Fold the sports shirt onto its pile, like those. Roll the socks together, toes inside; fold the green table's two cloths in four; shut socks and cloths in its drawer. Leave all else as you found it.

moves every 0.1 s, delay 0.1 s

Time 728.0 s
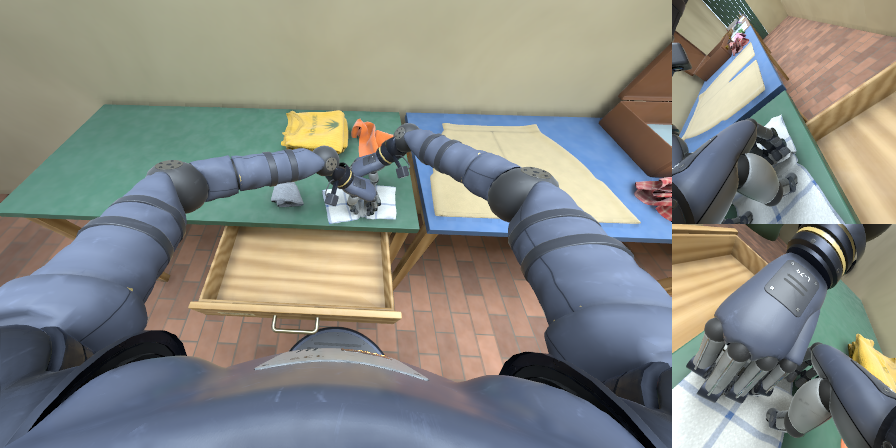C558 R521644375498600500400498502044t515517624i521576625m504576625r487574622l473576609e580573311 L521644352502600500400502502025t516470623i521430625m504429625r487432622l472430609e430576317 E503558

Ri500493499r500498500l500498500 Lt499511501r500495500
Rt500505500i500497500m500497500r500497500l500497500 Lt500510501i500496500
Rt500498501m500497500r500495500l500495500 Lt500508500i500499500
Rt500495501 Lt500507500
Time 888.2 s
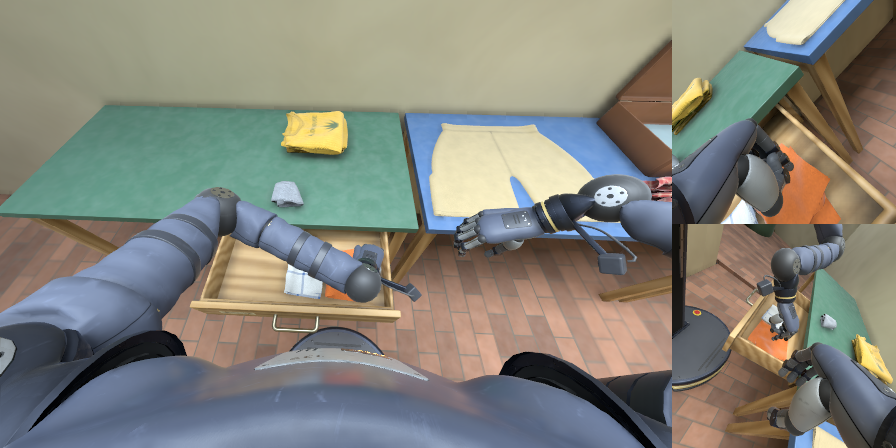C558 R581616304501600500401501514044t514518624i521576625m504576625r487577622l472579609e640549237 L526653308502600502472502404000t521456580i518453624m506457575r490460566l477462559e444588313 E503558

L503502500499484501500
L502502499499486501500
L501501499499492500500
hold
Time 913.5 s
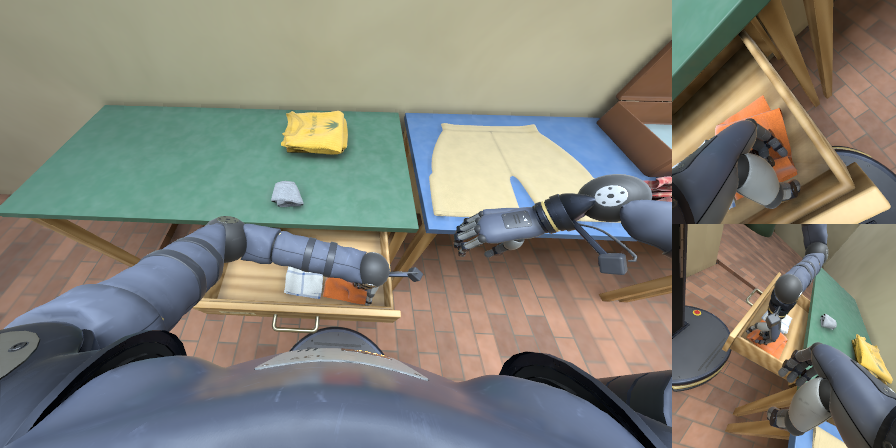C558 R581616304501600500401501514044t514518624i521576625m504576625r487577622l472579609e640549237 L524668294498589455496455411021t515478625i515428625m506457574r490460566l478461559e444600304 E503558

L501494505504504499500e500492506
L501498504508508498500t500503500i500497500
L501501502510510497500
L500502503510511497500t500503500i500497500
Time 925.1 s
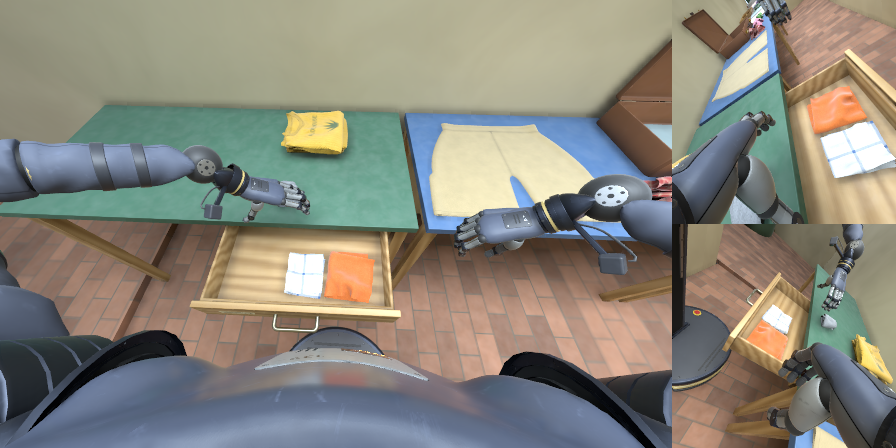C558 R581616304501600500401501514044t514518624i521576625m504576625r487577622l472579609e640549237 L461626336500600500402500483096t515533610i521374610m504373611r487373608l470378587e379543290 E503558

L498501541500505500500t500497502i500505504m500505504r500504504
L498502541500504500500t500497502m500505504r500504504l501501502
L498502541500504500500t500497502i500503503m500505504r500505503l501503504e522509522
L498505537500503500500t500497502i500505504m500504503r500504503l501504504e522508520
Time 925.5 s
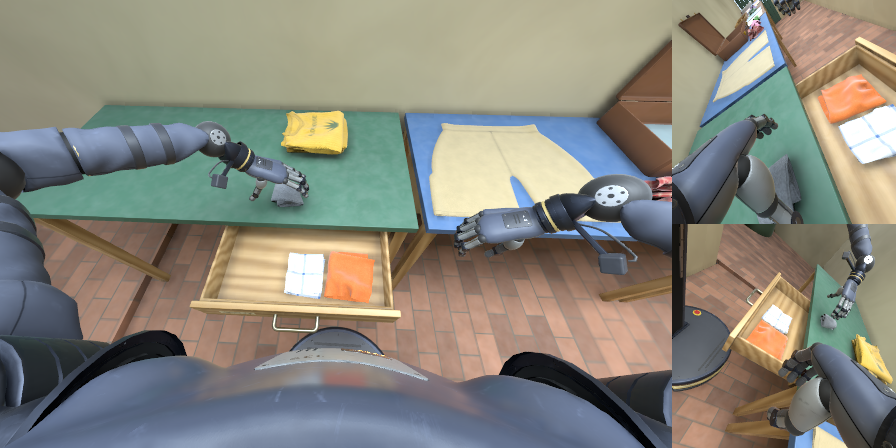C558 R581616304501600500401501514044t514518624i521576625m504576625r487577622l472579609e640549237 L460626354500600499401500489096t515529613i521379614m504379616r487378613l471380589e386548299 E503558

L499510529t500497502i500504503l501505504
L500516521i500504503m500502502r500502502l500503503
L500517518501500500500t500497502i500502501m500501501l500502502
L499513515m500501500r500501500
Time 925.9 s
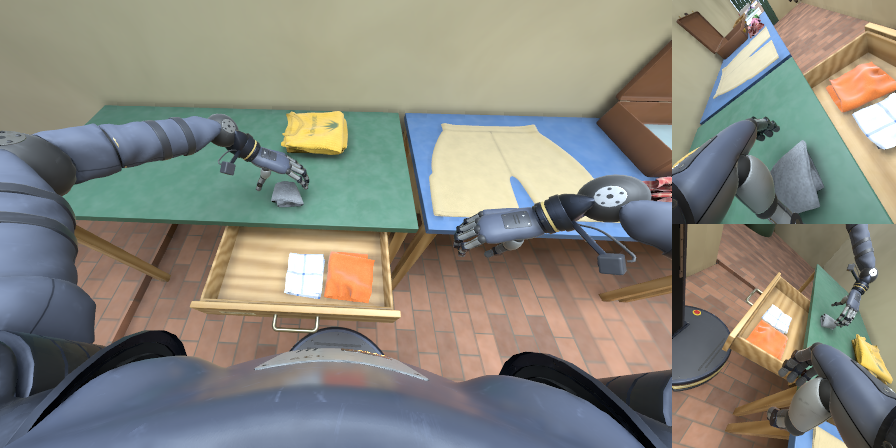C558 R581616304501600500401501514044t514518624i521576625m504576625r487577622l472579609e640549237 L460632366500600499400500491096t515526615i521383618m504382619r488382615l472385594e395553306 E503558

L500507508t500497501i500503501m500502500
L500502502t500501500i500499500m500501500
Lt501500501i500499500
Lm500499500
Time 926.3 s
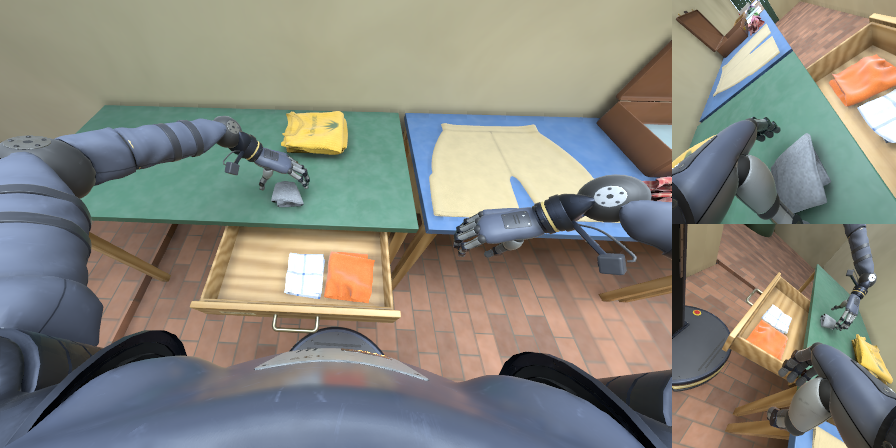C558 R581616304501600500401501514044t514518624i521576625m504576625r487577622l472579609e640549236 L460634369500600500400500492096t515523617i521384618m504384619r488383615l472386595e398557308 E503558

Lt500499501
Lt500498501i500502501m500501501r500501501l500501501
L500504501500502500500
L499509502500503500500t500498500i500502501m500502501r500502502l500502502
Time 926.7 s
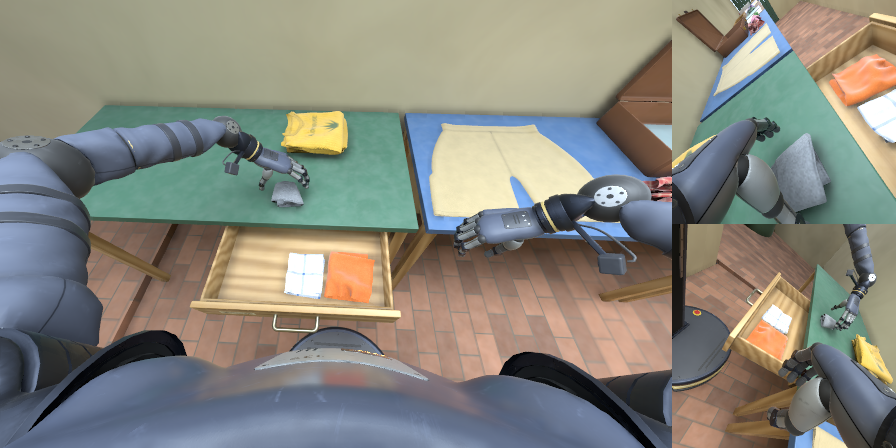C558 R581616304501600500401501514044t514518624i521576625m504576625r487577622l472579609e640549237 L460634369500600500400500492096t515523618i521384618m504384620r488383616l472386595e398556308 E503558

L500512502500504500500t500496501i500503501m500501500
L500512503500504500500t500499500i500502501m500502501r500502501l500502502
L500512502500504500500t500499500m500501500r500502501
L499512502500503500500t500501500i500501501m500502502r500503501
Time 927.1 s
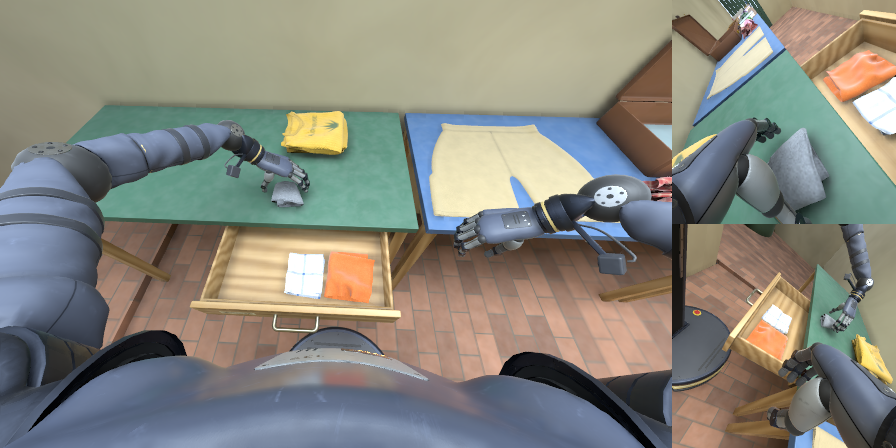C558 R581616304501600500401501514044t514518624i521576625m504576625r487577622l472579609e640549237 L460639370500600500400500498096t515520618i521387620m504386620r488385617l472388597e400560309 E503558

L499510501500502500500t500499500i500501500m499500500r500502501l500502501
L500509500t500496502i500502501m500501501r500503502l500503502e505502503
L500508500t500497502i500503502m500503502
L500507500t500500501i500498499m501500500
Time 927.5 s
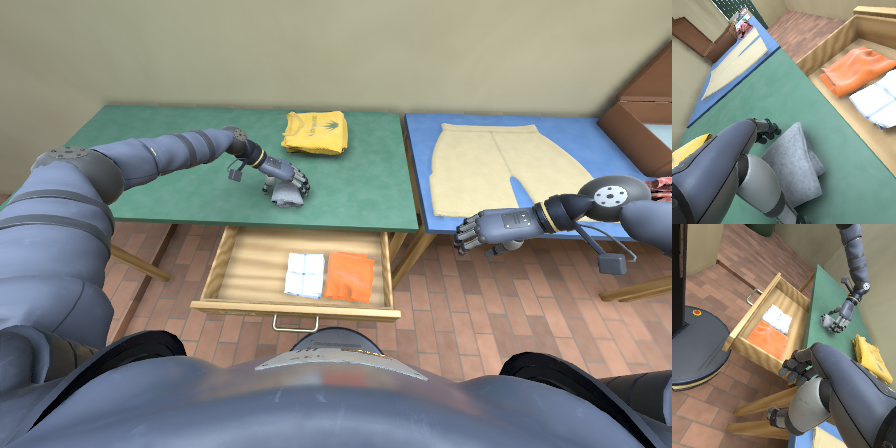C558 R581616304501600500401501514044t514518624i521576625m504576625r487577622l472579609e640549237 L460644370500600499400500500096t515518619i521388620m504387621r488388619l472391599e403563310 E503558

L500505500t500497501i500501501m500502501
Lt499500500
Lt500496501i500504502m500502501
Lt500500501r500503501l500502502
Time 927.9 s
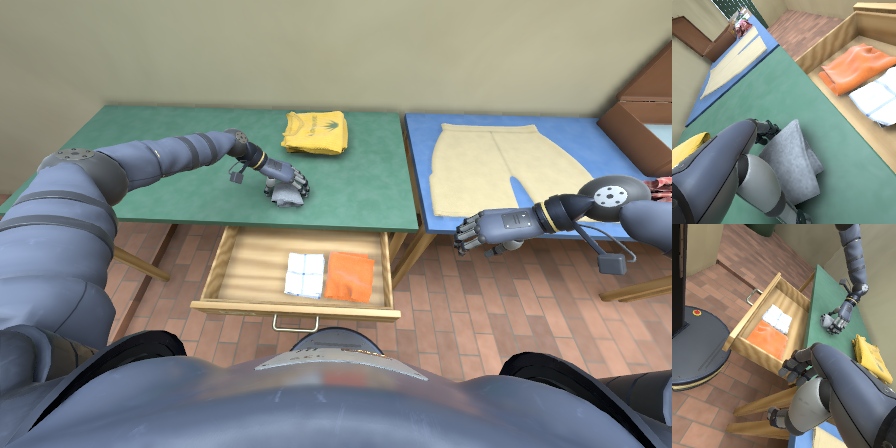C558 R581616304501600500401501514044t514518624i521576625m504576625r487577622l472579609e640549237 L459645370500600500400500500096t515516620i521389621m504389622r488389620l472392599e404564310 E503558

Lt500499500
Lt500496501i500503501m500501500r500502501
Lt500499501i500499500m500499500
Lt500497501i500501500m500501500
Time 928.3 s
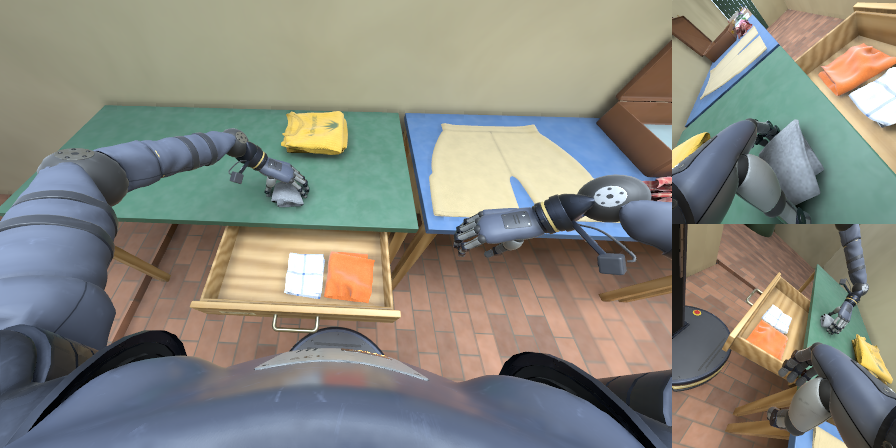C558 R581616304501600500401501514044t514518624i521576625m504576625r487577622l472579609e640549237 L459645370500600500400500500096t515513621i521393623m504390623r488392621l472394601e404564310 E503558

Lt500496501i500501500
Lt500500499i501500500m499500500
Lt500498501i500501501m500501501
Lt500497501i500502501
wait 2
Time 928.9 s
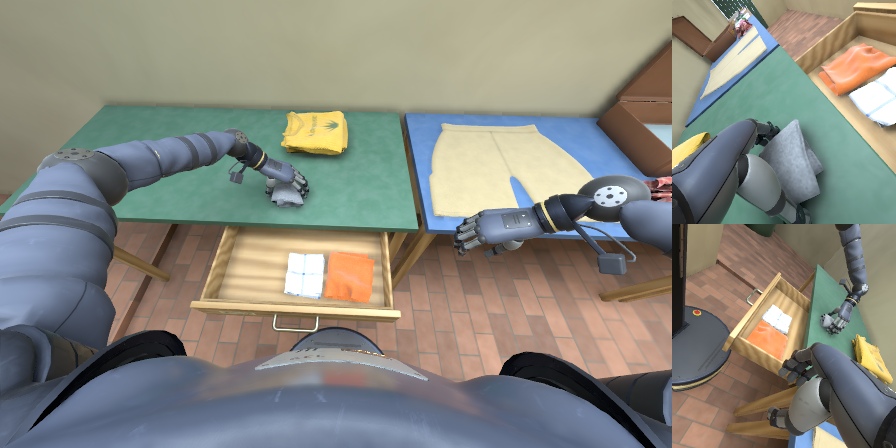C558 R581616304501600500401501514044t514518624i521576625m504576625r487577622l472579609e640549237 L459645370500600500400500500096t515511623i521393623m504391623r488392621l472394601e404564310 E503558

Lt500505499i500497499
Li500498500m500501501
hold
Lt500500501i500502501m500503501r500503501l500502502
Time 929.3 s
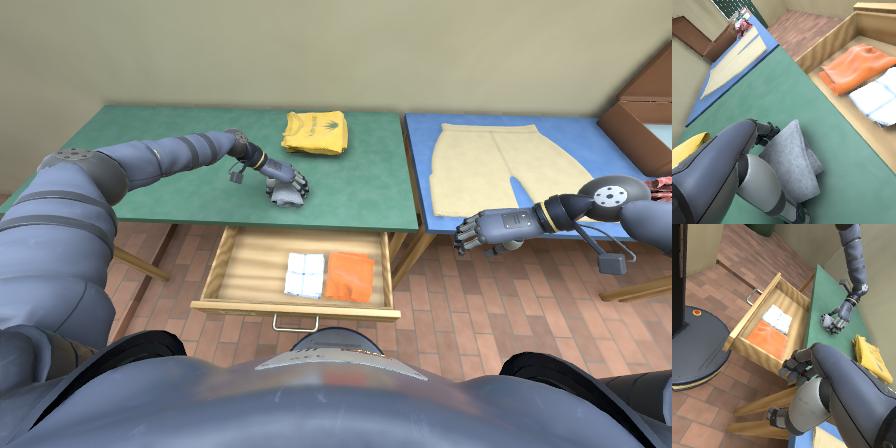C558 R581616304501600500401501514044t514518624i521576625m504576625r487577622l472579609e640549237 L459645370500600500400500500096t515512623i521392623m504391624r488392621l472394601e404564310 E503558

Li500503501m500503501
Lt500496502i500503502m500503501l500503502
Lt500497501i500501500m499500500r500505500l500503502
Lt500493502i500503501m500501500
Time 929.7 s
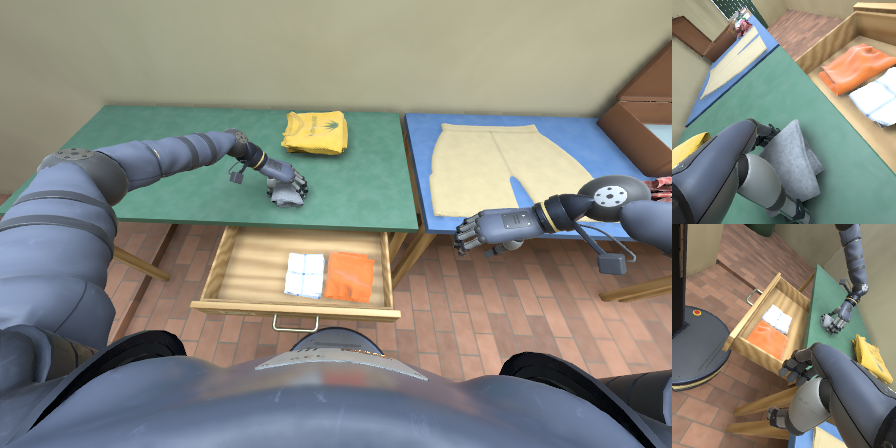C558 R581616304501600500401501514044t514518624i521576625m504576625r487577622l472579609e640549237 L459645370500600500400500500096t515511623i521395624m504395625r488394622l472398603e404564310 E503558

Lt500498500i500501500
Lt500495501i500501500m500502500r500503500l500502501
Lt500494501i500501500m500503500r500503500l500502501
Lm500503500r500503500l500503501
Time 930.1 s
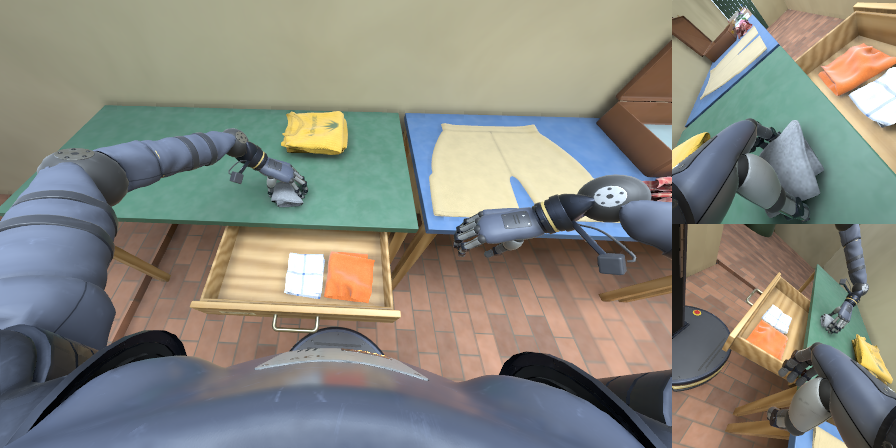C558 R581616304501600500401501514044t514518624i521576625m504576625r487577622l472579609e640549237 L459645370500600500400500500092t515506625i521402627m504396625r488400621l472400605e404564310 E503558

Lt500495501i500499499m500503500r500502500
Lt500497501r499502500
Li500498499
Lt500498500
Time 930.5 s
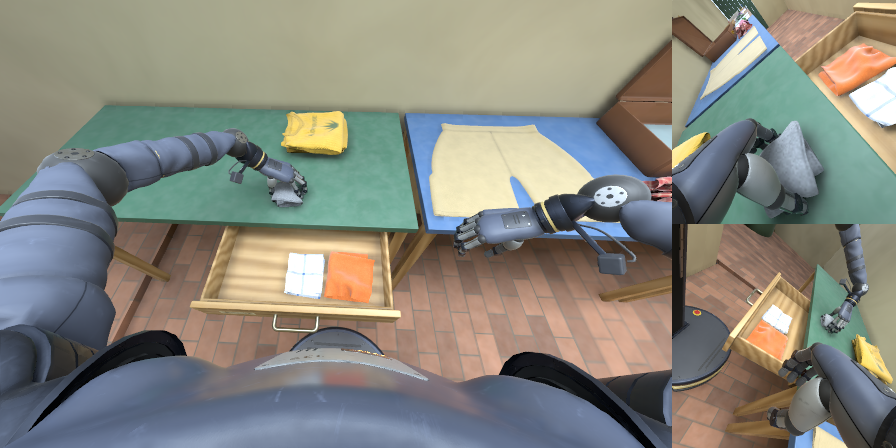C558 R581616304501600500401501514044t514518624i521576625m504576625r487577622l472579609e640549237 L460645370500600500400500500083t515501626i521406627m504399625r488403621l472403606e404564310 E503558

Ll500500501
hold
hold
Lt500499500m500501500r500501500
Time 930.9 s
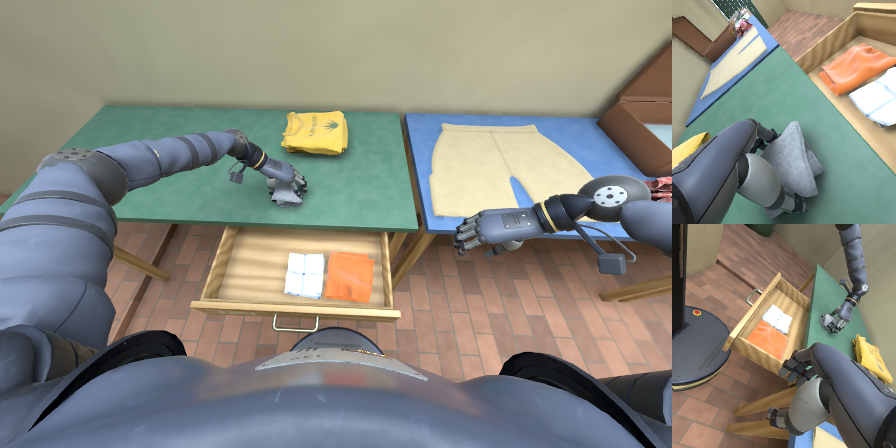C558 R581616304501600500401501514044t514518624i521576625m504576625r487577622l472579609e640549237 L459645370500600500400500500081t515499626i520407628m504399625r487403621l472403606e404564310 E503558

Li500497499
hold
Ll500501500
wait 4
Lt500497501i500498499m500501501
L500499500t500495500i500499499m500502500
L500498500
Lt500496500
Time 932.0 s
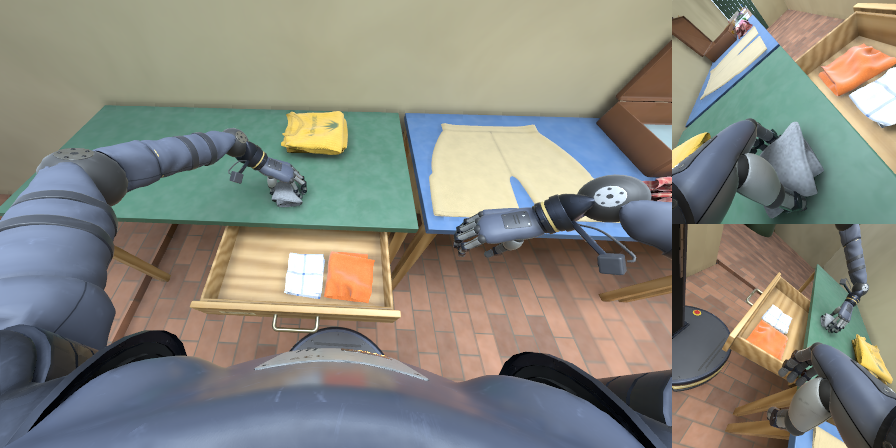C558 R581616304501600500401501514044t514518624i521576625m504576625r487577622l472579609e640549237 L459645370500600500400500500075t515495626i520409628m504401625r487404621l472404606e404564310 E503558

L500499500t500497500i501498498m500501500r500502500l500501501
Lt500497500m500502500
hold
Lt500497499i500500499m500503500r500502500l501502501
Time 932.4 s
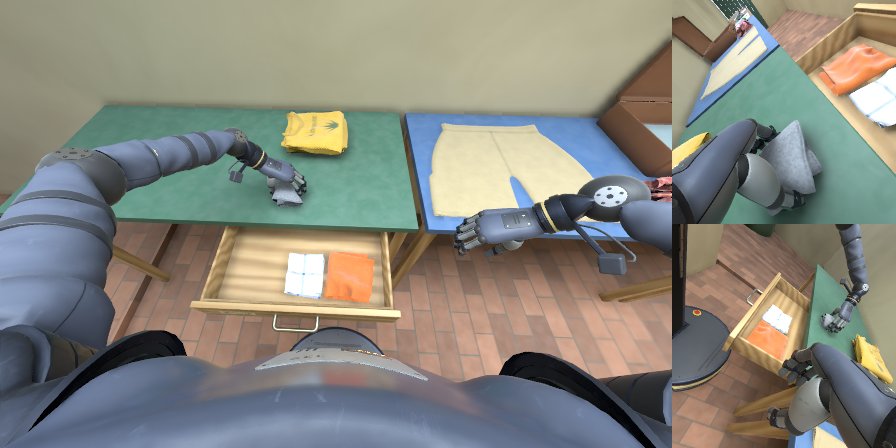C558 R581616304501600500401501514044t514518624i521576625m504576625r487577622l472579609e640549237 L459645370500600500400500500071t515492626i521409627m504403625r487405621l472404607e404563310 E503558

Lt500497499i500502500m500503500r500503500l501503501
Lt500496499i500504500m500504500r500504500l500503501
Lt500495499i500505499m500505500r500506500l500505502
Lt500495499i500506499m500506500r500506500l500505501
Lt500494499i500506499m500507500r500507500l500506501
